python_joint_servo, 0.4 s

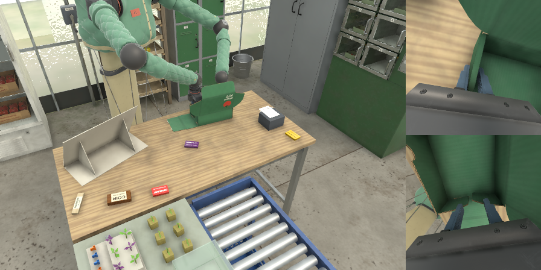R joints 84 34 -126 111 67 -57 29, 612 -117 84, 2 -1 -100, 84 -54 2, 46. L joints 53 36 -89 97 -141 48 -142, 754 52 36, 40 -31 -87, -59 -81 1, 19. Torso joints 902. Base. Camera 1424 -1439 1135, -39 67 -63, 87 50 0
right.servo_j([1.473, 0.592, -2.193, 1.938, 1.169, -0.989, 0.500])
right.gripper.move(0.046)
left.servo_j([0.929, 0.634, -1.551, 1.694, -2.467, 0.840, -2.471])
left.gripper.move(0.019)
torso.move(0.902)
base.move(0.000, 0.000, 0.000)

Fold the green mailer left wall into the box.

right.servo_j([1.458, 0.590, -2.196, 1.922, 1.180, -0.973, 0.484])
right.gripper.move(0.047)
left.servo_j([0.940, 0.643, -1.550, 1.702, -2.468, 0.853, -2.474])
left.gripper.move(0.008)
torso.move(0.901)
